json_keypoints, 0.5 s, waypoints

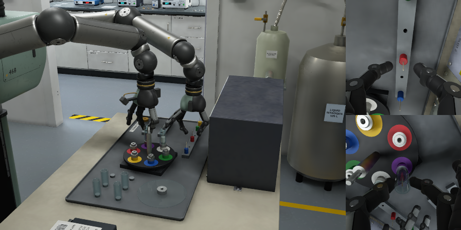R 562 68 108, -1 0 -100, -84 54 1, 18, tips 0 -20 144, 23 78 145, 0 16 146, -23 82 143. L 695 190 60, 0 0 -100, 100 5 0, 31, tips 0 25 145, 23 -102 129, 0 -24 146, -23 -103 129. Base. Camera 1036 -1081 670, -29 88 -38, 95 31 0
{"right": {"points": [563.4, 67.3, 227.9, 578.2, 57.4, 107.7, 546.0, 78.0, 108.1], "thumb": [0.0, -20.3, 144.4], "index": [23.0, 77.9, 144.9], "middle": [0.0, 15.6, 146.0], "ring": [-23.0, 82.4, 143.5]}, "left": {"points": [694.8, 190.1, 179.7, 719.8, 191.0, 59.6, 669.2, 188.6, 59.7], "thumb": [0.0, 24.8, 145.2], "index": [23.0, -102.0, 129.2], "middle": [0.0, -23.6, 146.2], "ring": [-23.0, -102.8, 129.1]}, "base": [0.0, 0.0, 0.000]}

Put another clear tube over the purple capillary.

{"right": {"points": [563.3, 66.8, 228.0, 577.7, 56.7, 107.8, 546.2, 77.6, 108.2], "thumb": [0.0, -21.3, 144.4], "index": [23.0, 77.5, 145.1], "middle": [0.0, 16.7, 146.1], "ring": [-23.0, 82.9, 143.6]}, "left": {"points": [694.3, 190.6, 163.5, 712.0, 191.1, 43.5, 676.2, 189.4, 43.6], "thumb": [0.0, 15.5, 145.2], "index": [23.0, -101.3, 129.7], "middle": [0.0, -15.5, 146.4], "ring": [-23.0, -102.2, 128.9]}, "base": [-0.1, 0.0, 0.000]}
